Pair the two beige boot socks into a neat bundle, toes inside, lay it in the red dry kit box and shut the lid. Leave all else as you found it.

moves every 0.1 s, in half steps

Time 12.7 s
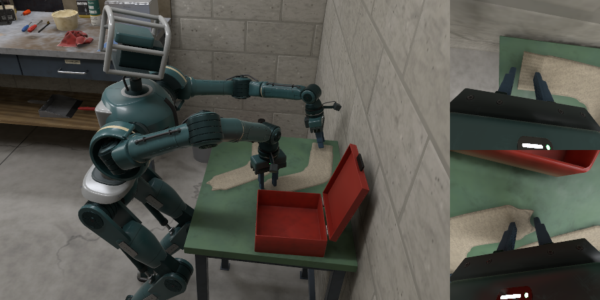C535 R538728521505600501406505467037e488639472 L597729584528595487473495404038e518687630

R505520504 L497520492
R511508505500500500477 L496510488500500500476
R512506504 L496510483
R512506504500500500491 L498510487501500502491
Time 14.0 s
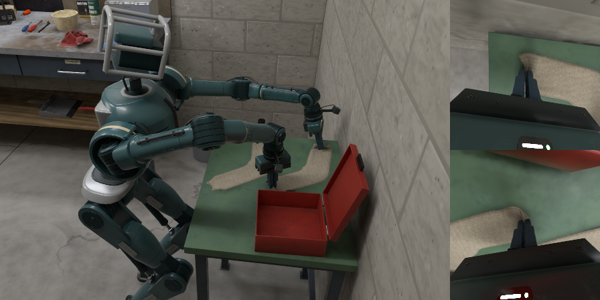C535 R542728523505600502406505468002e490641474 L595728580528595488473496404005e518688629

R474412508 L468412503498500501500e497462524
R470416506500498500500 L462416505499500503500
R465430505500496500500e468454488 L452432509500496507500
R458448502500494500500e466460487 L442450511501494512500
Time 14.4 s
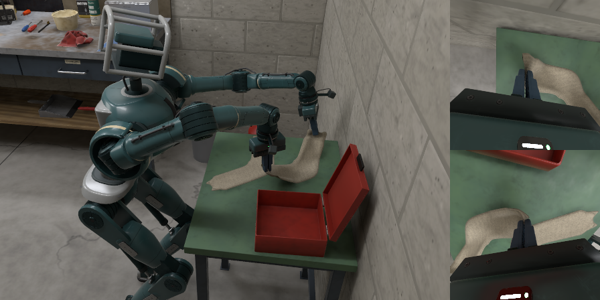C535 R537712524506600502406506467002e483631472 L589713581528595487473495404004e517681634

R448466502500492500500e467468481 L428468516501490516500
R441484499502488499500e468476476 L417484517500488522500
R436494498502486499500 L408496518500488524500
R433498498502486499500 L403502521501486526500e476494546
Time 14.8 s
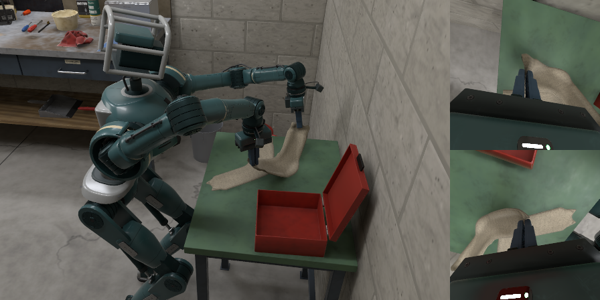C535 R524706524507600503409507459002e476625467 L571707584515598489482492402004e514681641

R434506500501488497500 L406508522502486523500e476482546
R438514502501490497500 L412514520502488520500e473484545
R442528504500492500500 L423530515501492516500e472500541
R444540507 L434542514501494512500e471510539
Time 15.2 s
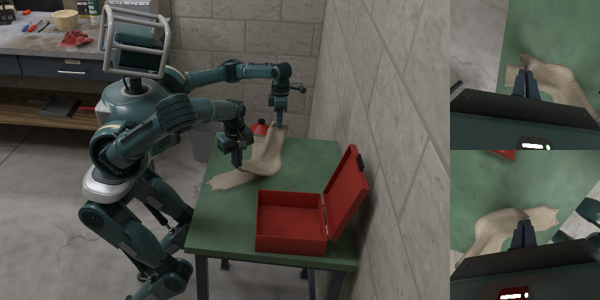C535 R510709525508600504413509452002e471622463 L552709589502600492492492401004e509678651

R448550509 L443552513
R454552510 L452552511
R471534508 L469536507
R490512502
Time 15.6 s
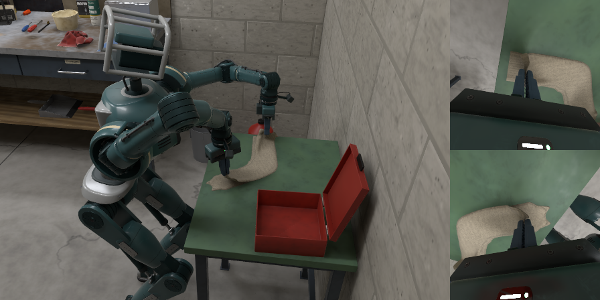C535 R501718527508600504413509452002e472622466 L542719591500600492494492401004e503682657

hold
hold
hold
R500502500 L500502500
R492512498 L497512502
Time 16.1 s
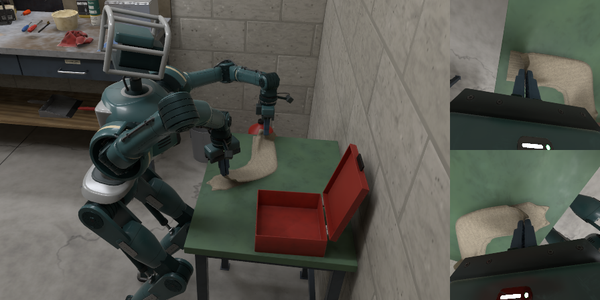C535 R501718526508600504413508452002e472622466 L542719591500600492494492401004e503682657

R482522498 L493522507
R477528499 L490528510
R476528500e505496514 L488528508
R477528499e504494517 L490528507
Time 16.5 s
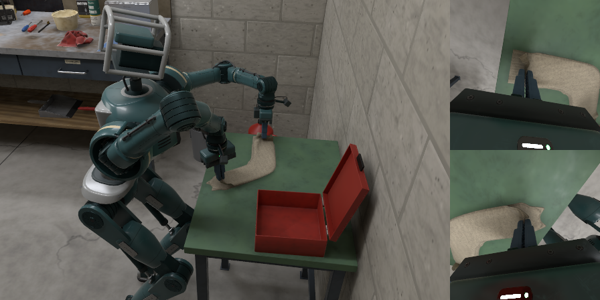C535 R496723526507600504413508452002e473622468 L540724592499600492494492401004e501684660

R479524498500498500514 L490526507500500500512
R484514499 L492516510
R491502497500500500529 L498502511500500500527
R493496497 L501494512
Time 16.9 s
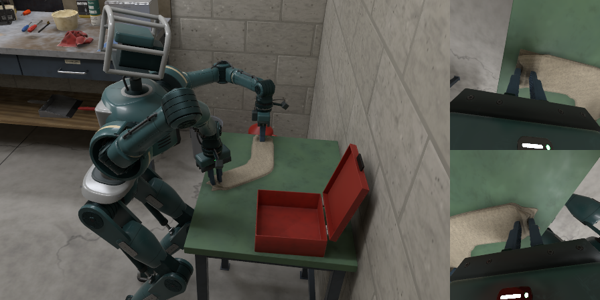C535 R493727526507600504413508451017e473622469 L539728594500600492494492401019e499684662

R493494497500500500528 L501494512500500500525
R493494497 L502496513
R495496496 L501496512
R495498496 L500496507
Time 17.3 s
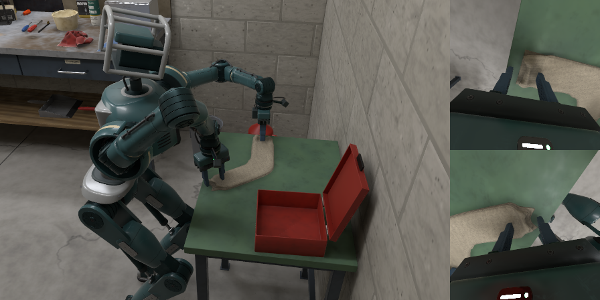C535 R492726525508600504413509451049e472621468 L539727597500600492494492401049e497684663

hold
R500500500
hold
R502504499 L500504500
R502518496 L499518496
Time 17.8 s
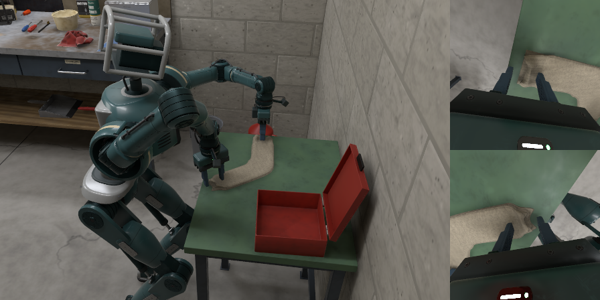C535 R492726525508600504413508451049e472621468 L539727597500600492494492401049e497684663

R504530495500500500487 L500532490500500500488
R507524500 L500526486
R511510502500500500481 L499514484498500501476
R516510506 L500514478
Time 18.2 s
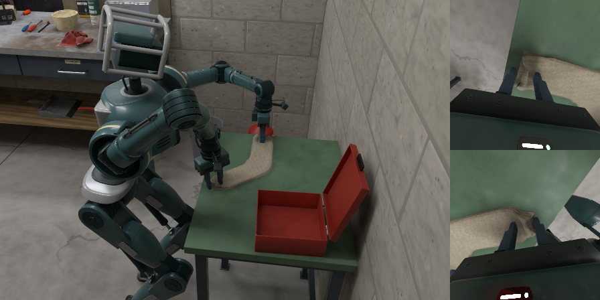C535 R493729525507600504413508451028e475623469 L539730596500600492494492400032e498685662

R516510506502502499484 L500514478498500501480
R517510507 L499514481
R516510506498500501492 L499514484498500501492
R516510506498500501494 L499516484498500501494
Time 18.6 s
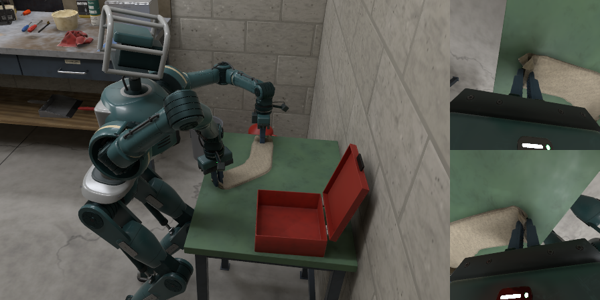C535 R496729526508600505413509452007e476623470 L539729592500600491494491401008e500686660

R513512505 L499516484
R509512503
hold
hold
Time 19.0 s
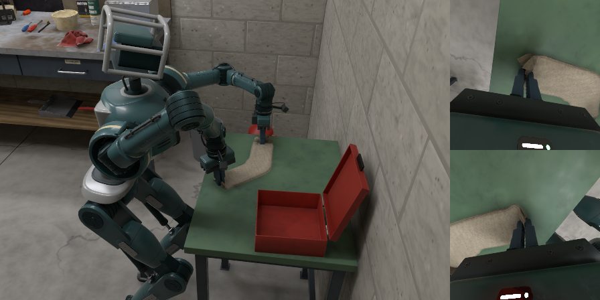C535 R497729527508600504413509452005e477624471 L539729590500600491494491401007e501686659

hold
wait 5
R509472506502492499500 L499514498495500503500
R516434513504486495500 L499510498488502504500
R527414525504482492500e468480476 L499506498482502503500
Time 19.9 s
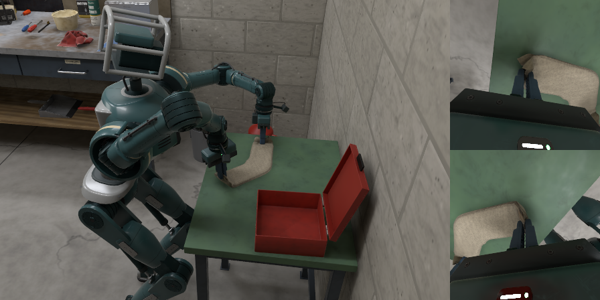C535 R499723528510599506416511448004e474623468 L539729590499599487493487401007e499686661

R534416535504480492500e480486489 L499502498481500501500
R546426546507478493500e498496501 L499498498481500501500
R555440554507478493500 L499494498482500503500
R562458562507480493500 L500492500482500503500
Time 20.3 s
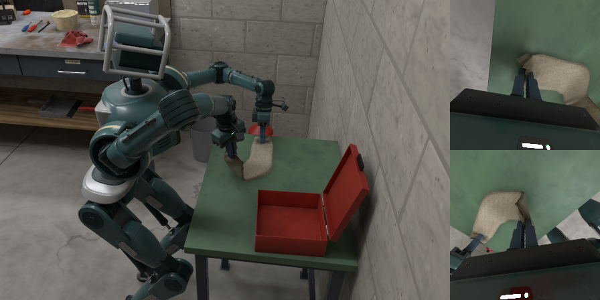C535 R509705539514598513427519435004e473622467 L538729590498596472493472404006e495686664

R567470568507480493500 L501492502483500500500
R567488568507480493500 L501494502490500500500
R569502571507478493500 L500498500496500501500
R568522567507478493500e544540550 L502500499
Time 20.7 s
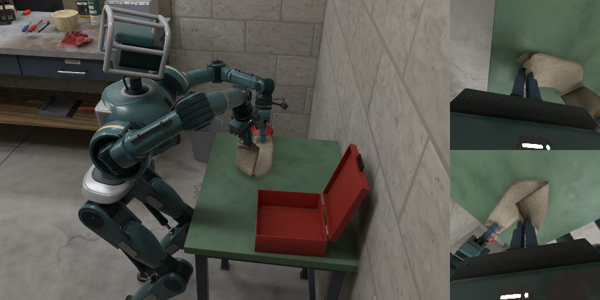C535 R524704553516597520438526426004e482628476 L538728590497594466493466406006e493686666

R566536564510478493500
R558554555510478493500
R547568547510478493500
R537584535510478493500
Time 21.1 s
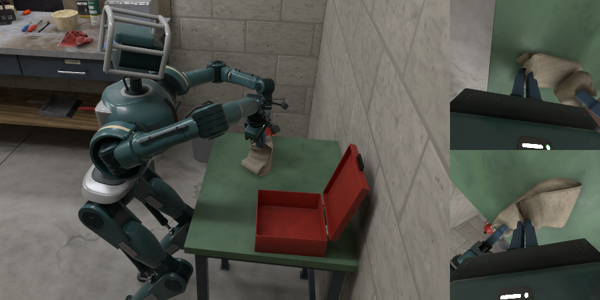C535 R535715565517594529452533419004e491640485 L539728590498594466494466406006e493686666

R524584525510480493500
R512558511507486495500
hold
R500502500
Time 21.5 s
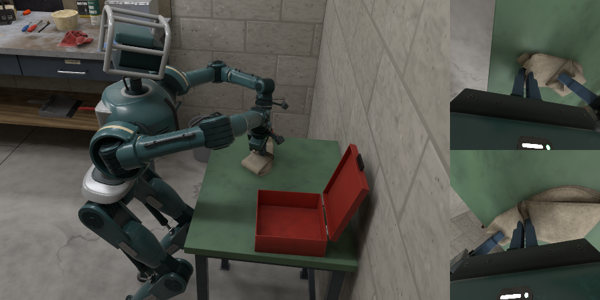C535 R538725567516593534460538416004e495649485 L539728590497594466493466406006e493686666

hold
hold
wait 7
R499498498500500500524
R498494497
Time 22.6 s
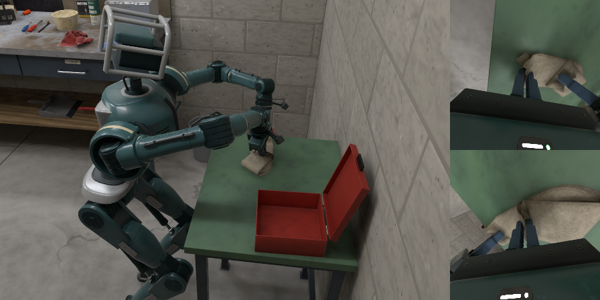C535 R537725567516593534460538417012e495649485 L539728590497594466493466406006e493686666

R499490496
R498484494
R494462485e487472485
R488438472
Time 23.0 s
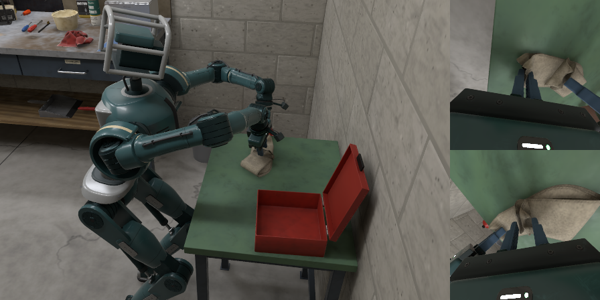C535 R537721565516593534460538417028e494646483 L539728590497594466494466406006e493686666

R480432453
R475442439 L499496498502500499500
R472452425 L498468487513504498500
R470458418 L495438472528508498500
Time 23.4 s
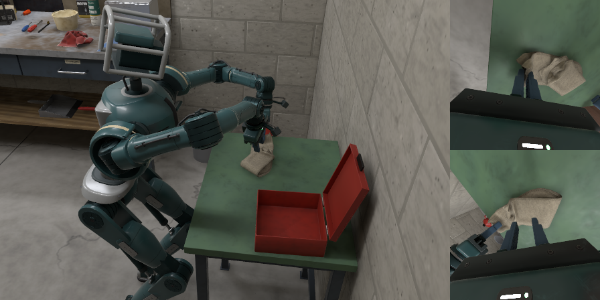C535 R532708553517593534460538417028e487638470 L538725589498595469492469405006e495686665

R469462410498500501500 L492426457532510497500e574468431
R469468410497502502505e448484424 L491434445529508497500
R468476408e445488428 L489446435528508498500e568456416
R467484406495502503510 L488458426528508498500
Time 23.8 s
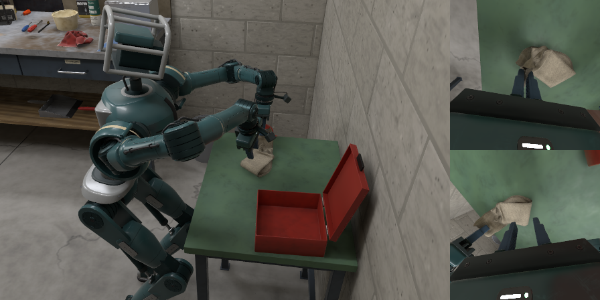C535 R524700531516593532459536416037e476635454 L536710576499600494485493401006e510678649

R467490404493502505500 L487472421527508496500
R467494404492502506506 L486486417525506495500e537404406
R466498402491502504500 L486502417527506496500e525386402
R463498401492502503505 L490514422527506493500e520424391
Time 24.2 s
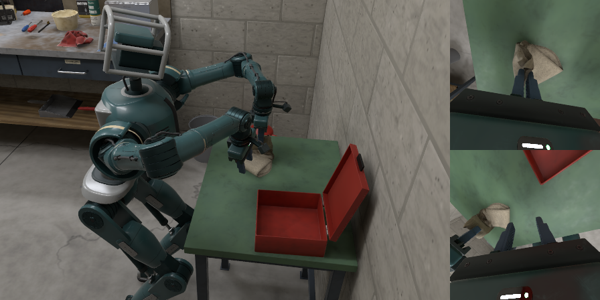C535 R517699511514595527457531415049e464637440 L534708559503599514480514403006e519662628

R466500402493502505500 L489538425528508495500e517462384
R469500410492502506500 L492552435530510494490e511482386
R479500442 L493566451530510491500e506504396
L494570467528508491500e501516414
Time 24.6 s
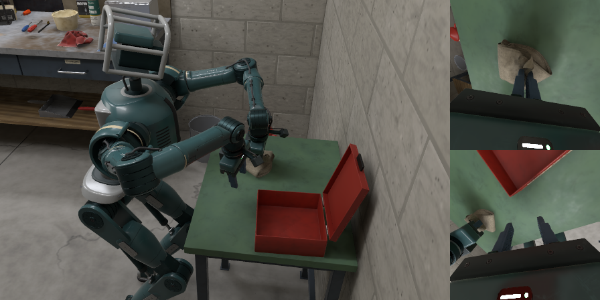C535 R512699496512596524455527415050e451641430 L532718547508594532476533409005e521658604

L499548484517504496500e498508448
hold
hold
hold
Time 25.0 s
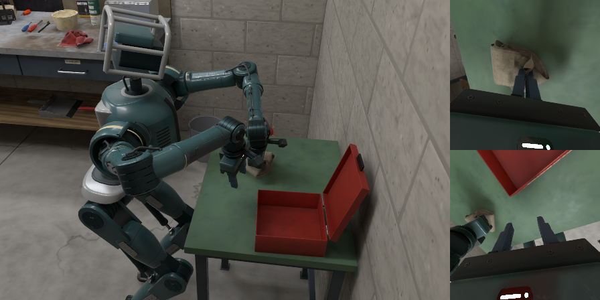C535 R512699496512597523455526415050e452641430 L532724545511591539475541412005e521659598

hold
hold
R500500500
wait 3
L499498498500500500523
L498494497
L499490496
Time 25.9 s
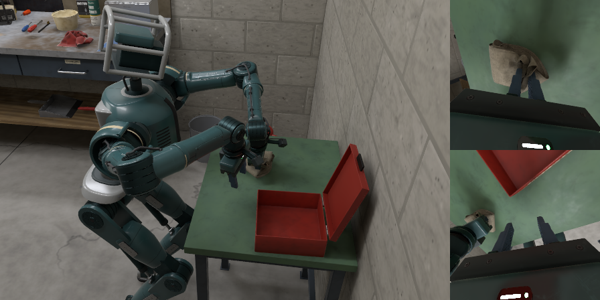C535 R512699496512597523455526415050e452641430 L531723545511592539475540412019e521658598

L498482494500500500510
R501500502 L495460486e490464485
R502500506 L491438484498500501508e484446487
R506500520 L494436509491498501500e489454527
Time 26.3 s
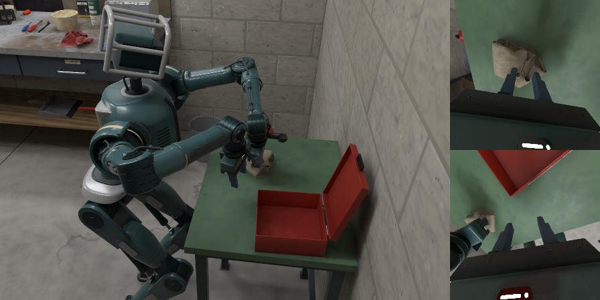C535 R512699496512597523455526415050e452641430 L531715542511592538475540412036e519652596

R512500535 L496448544485498503511e496472576
R515500550 L501458575479496505500e495482613
R517502556500502500505 L501464589475494505514
R520504564498502501500 L502468594475494505500
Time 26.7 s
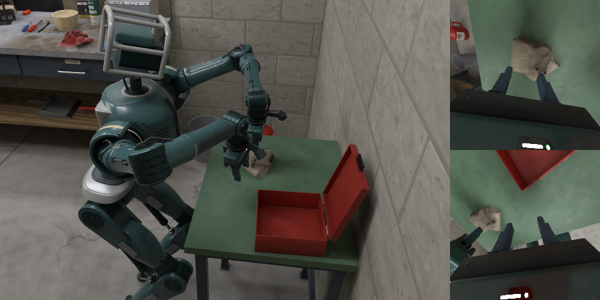C535 R515699505512597523455526415051e459638436 L530705556507597525477526406056e517648617

R522506570494500502514e555474559 L502474594475494505516
R525510575492500503500e560474573 L503480588476494504500
R527514581491500504516e563478583 L503484588476494504517
R527518588489500505500e566486595 L502492587477494506500
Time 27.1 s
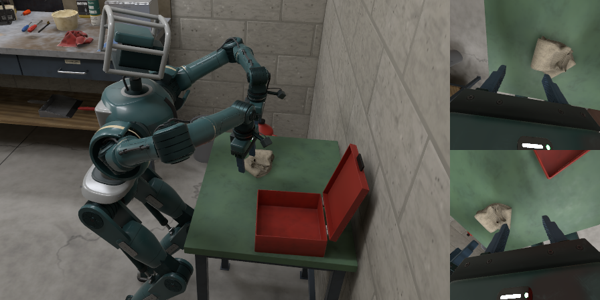C535 R520701521510598518454520414074e472633451 L531701575503600507480507402080e509652644

R529520592486500507521e566494605 L502496587477494506517
R529520594486500507500e563502615 L503500585477496506500
R530520596486500507522e554510620 L503500585476496504517
R530520596484500509500e547520623 L503500585476494504500
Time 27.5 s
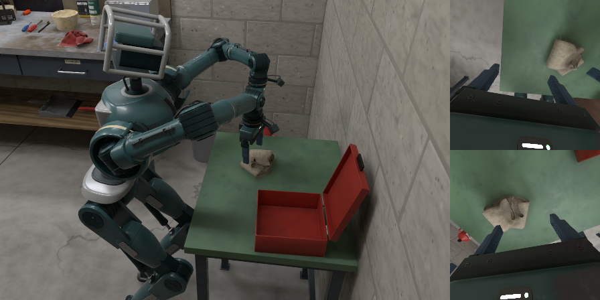C535 R526705541504600507453508412103e485633475 L531700593499599489483489402106e495660663

R527520591486500507500e537528620 L503500581479494505500
R517514559491500504500 L501500550488496504500
hold
L501498497
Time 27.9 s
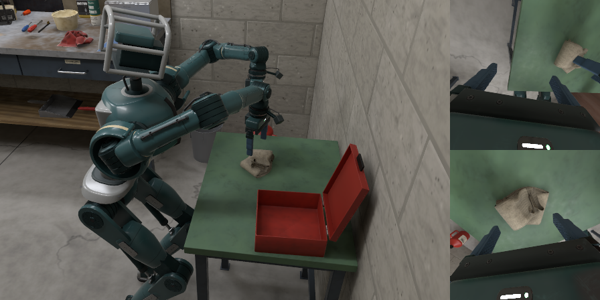C535 R530708554500600499453499412110e490637492 L532700604497598479487479403110e486665672

R501500497
L501500502500500500500
hold
R503514501500502500500
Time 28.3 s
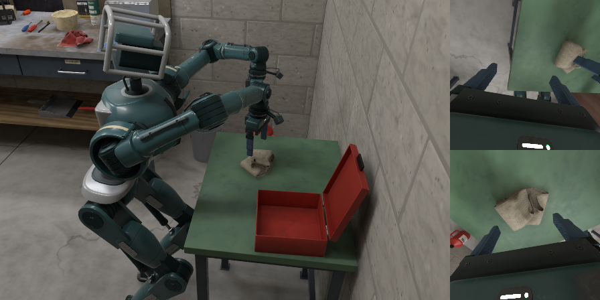C535 R530708554500600500453500412110e490637492 L532700604497598480487479403110e486664671

R507540503500508500500
R507560503500510500500
R506560501
R502556499500504500500
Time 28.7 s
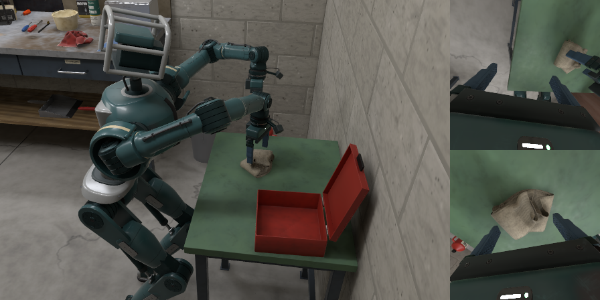C535 R531719554500600500449500414110e493642493 L532700604497598480487479403110e486664671

R500552500
R500542500500500500484
R500524500
R500510500500500500490
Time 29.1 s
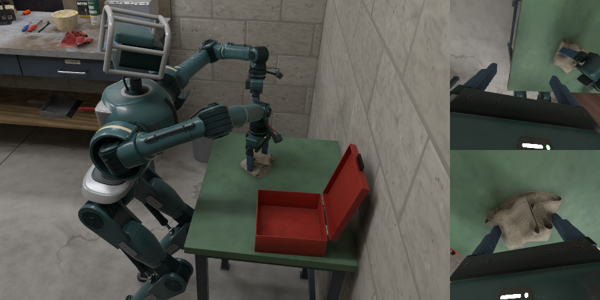C535 R531727554500600500448500415101e494646493 L532700604497598480487479403110e486664671

R499508498500500500490
R499508498498500501490
R499508498498500501490
R498510497498500501490
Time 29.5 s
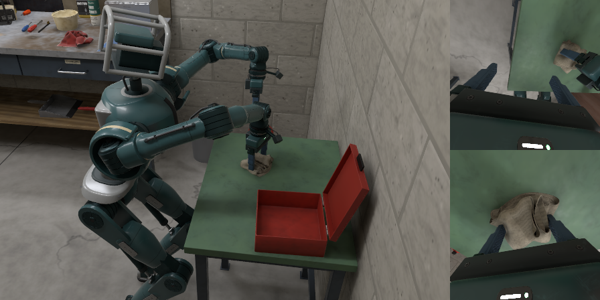C535 R531727555501600501448501415086e494646493 L532700604497598480487479403110e486664671

R498512497497500502490
R498512497497500502490
R498514497497500502490
R497502495497500502490e499496506
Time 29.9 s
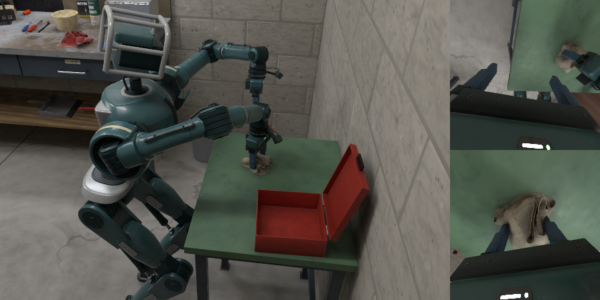C535 R532727555502600501448502415068e494646493 L532700604497598480487479403110e486664671

R495480493498500504490e495484503
R495460496498500504490
R499444498498500501490
R500454500498500501490
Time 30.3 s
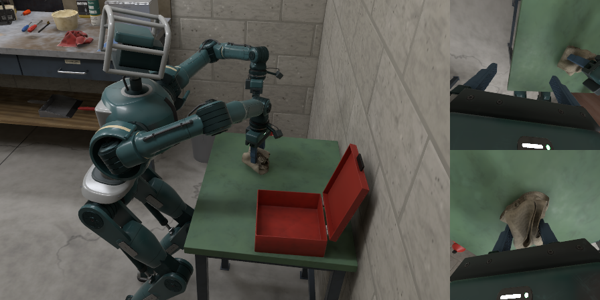C535 R531720554500600500448501415048e493642493 L532700604497598480487479403110e486664671

R500476500498500501490
R500494500500500500490
R500500500500500500500
R500500500500500500497
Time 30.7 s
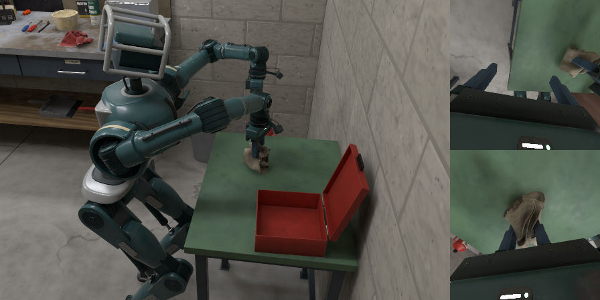C535 R531717554500600500448500415033e492641493 L532700604497598480487479403110e486664671

hold
hold
hold
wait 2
R506466477500500500503
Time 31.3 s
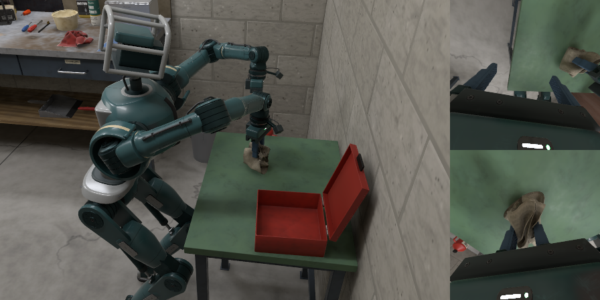C535 R531717554500600500448500415030e492641493 L532700604497598480487479403110e486664671

R513432452
R516422435500498500500
R515434431500496500497
R518454424500492500500
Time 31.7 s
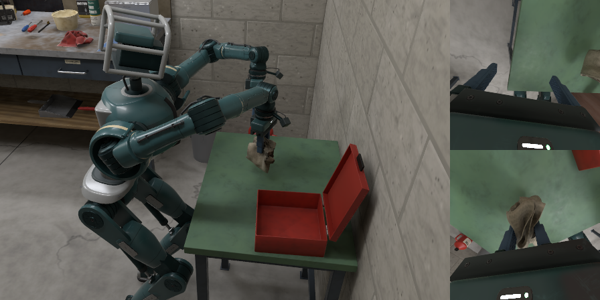C535 R534703542500600500449500414033e489635483 L532700604497598480487479403110e486664671

R521470415500488500500e483492444
R523488406498482501500e485500443
R523496404498480501500e486508441
R524502401498480501500e485514440
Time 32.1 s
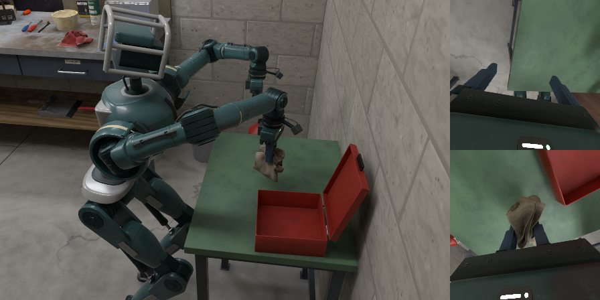C535 R539699520500600500461500408030e485635470 L532700604497598479487479403110e486664671

R525500400500480500500e485516443
R525500400500480500500e484516448
R524500398500480500500
R525500400500480500500
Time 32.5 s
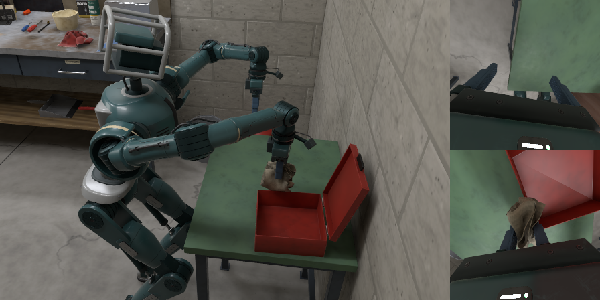C535 R545699499500600501475501403030e482639459 L532700604497598480487479403110e486664671

R524500401498480501500
R525502402498480501500
R523508404500482500500
R521522415500488500500
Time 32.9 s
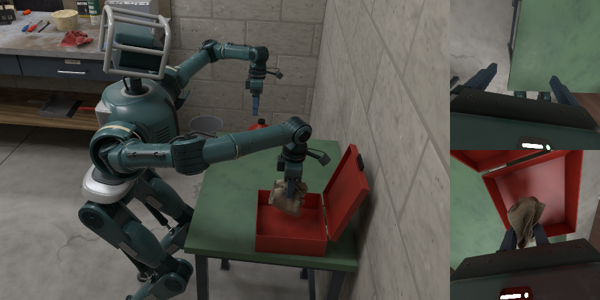C535 R549700481500600501487501401030e479644451 L532700604497598479487479403110e486664671

R515534431e496518483
R509526460
hold
R502500499499500498500
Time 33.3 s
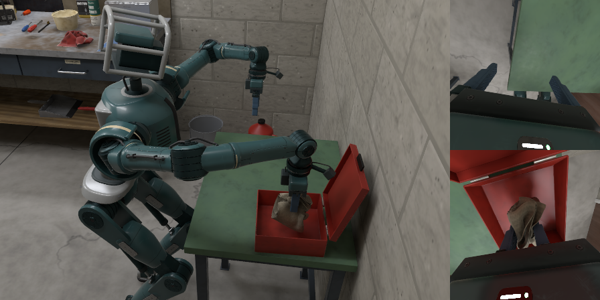C535 R551705471500600500490500401030e479647449 L532700604497598480487479403110e486664671

hold
R500500500
hold
hold
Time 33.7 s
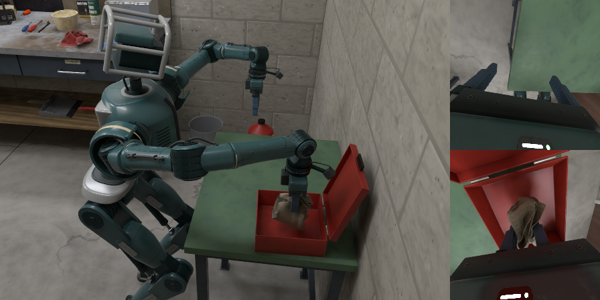C535 R551705471500600500490500401030e479646449 L532700604497598480487479403110e486664671

hold
hold
hold
hold
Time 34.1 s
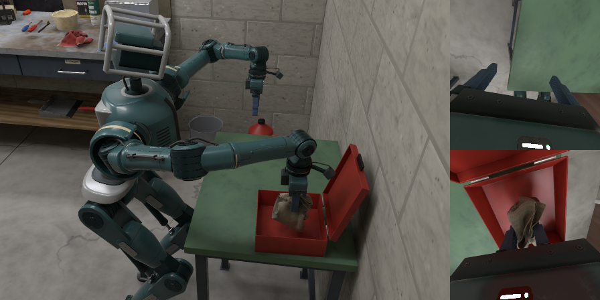C535 R551705471500600500490500401030e479646449 L532700604497598480487479403110e486664671

hold
hold
R500534500
R500568500
R500582500
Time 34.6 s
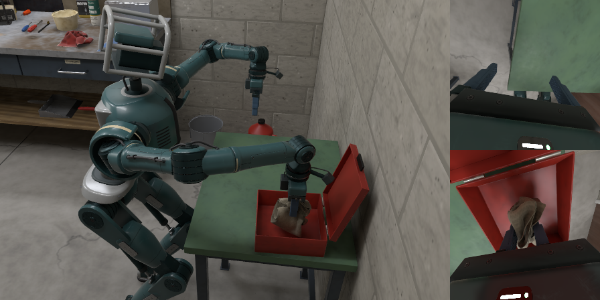C535 R551712471500600500490500401030e480649448 L532700604497598480487479403110e486664671

R501574502
R501564502
R502552499
R500530500
